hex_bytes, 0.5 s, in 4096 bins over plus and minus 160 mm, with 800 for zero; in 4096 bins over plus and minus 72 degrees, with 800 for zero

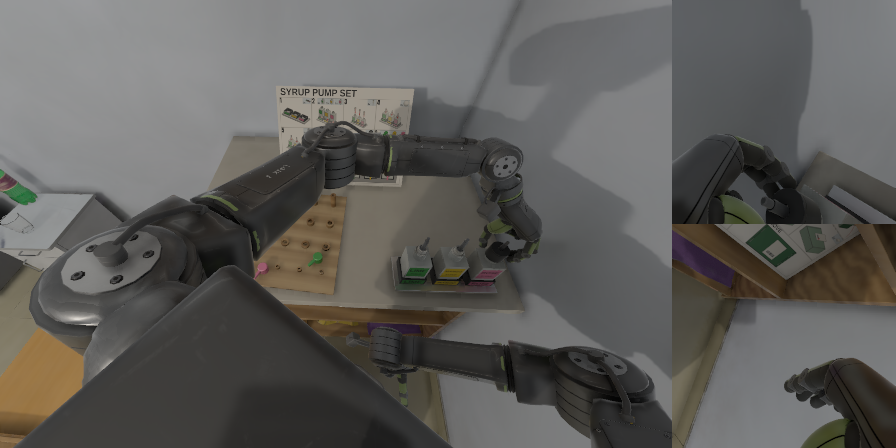R 193 732 52, 23 75 -62, 59 40 70, 96, tips 15 -12 123, 21 106 124, 4 106 125, -13 107 122, -28 104 102. L 364 478 286, 0 100 -1, -86 0 50, 44, tips 15 -18 124, 24 -77 126, 7 -76 125, -10 -41 61, -22 -40 55. Base. Head 37 53. Camera 1418, 0 80 60, 100 0 0

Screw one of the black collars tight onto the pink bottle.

80080080080080080000080080080080080080080080080080080080080080080081380680B7F780536C8E180080080080080A7F38008008008018068227F47F5800800800800800800
